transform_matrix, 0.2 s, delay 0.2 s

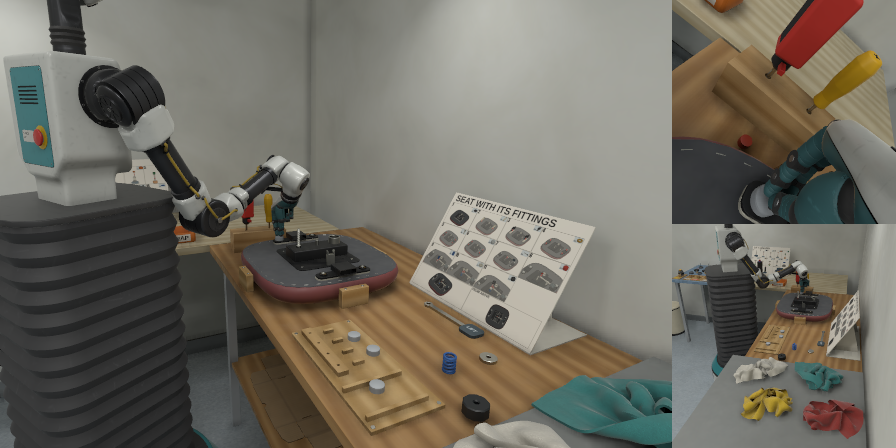R 532 -119 79, 1 0 -100, 50 87 0, 0, tips 15 44 124, 24 51 126, 6 52 125, -10 40 62, -21 40 56. Base. Camera -503 -1015 473, 81 53 -26, 55 -83 2
matrix: -0.868 0.497 0.005 0.532 0.497 0.868 0.001 -0.119 -0.004 0.004 -1.000 0.079; gripper: 0.000; thumb: 0.015 0.044 0.124; index: 0.024 0.051 0.126; middle: 0.006 0.052 0.125; ring: -0.010 0.040 0.062; little: -0.021 0.040 0.056
base: 0.000 0.000 0.000

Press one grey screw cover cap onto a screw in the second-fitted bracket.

matrix: -0.868 0.497 0.003 0.530 0.497 0.868 0.000 -0.119 -0.002 0.001 -1.000 0.066; thumb: 0.019 0.076 0.106; index: 0.019 0.034 0.117; middle: 0.005 0.037 0.116; ring: -0.010 0.041 0.059; little: -0.021 0.040 0.054
